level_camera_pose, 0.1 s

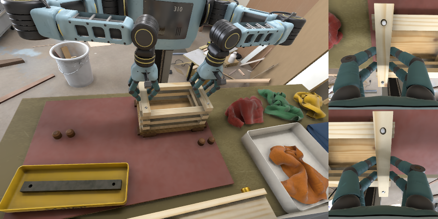R -27 402 408, 0 100 0, -98 0 -21, 21, tips 18 -18 131, 19 18 131, -19 18 131, -19 -18 130. L 197 402 452, 0 100 0, -98 0 -20, 21, tips 19 18 130, 19 -19 130, -19 -19 130, -19 18 130. Base. Camera 551, 9 76 65, 99 -12 0
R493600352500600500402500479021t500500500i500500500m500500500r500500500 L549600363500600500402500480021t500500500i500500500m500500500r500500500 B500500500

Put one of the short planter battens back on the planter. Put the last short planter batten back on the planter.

R493602352500600500402500479006t500511496i500481492m500481492r500518493 L549602363500600500402499480006t500489496i500519492m500518493r500482493
